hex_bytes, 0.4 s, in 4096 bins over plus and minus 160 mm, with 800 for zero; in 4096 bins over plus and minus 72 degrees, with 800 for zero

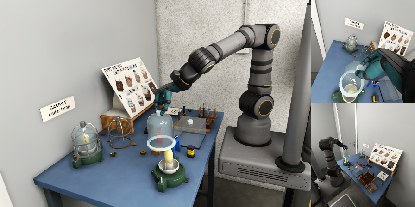R -4 264 663, -33 91 -24, -58 0 81, 9, tips 13 24 104, 13 53 105, 6 38 53. Base. Camera 532, -2 33 94, 100 6 0

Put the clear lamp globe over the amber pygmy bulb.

69778D9E7800800800FFF800800800800800800800800800800800800
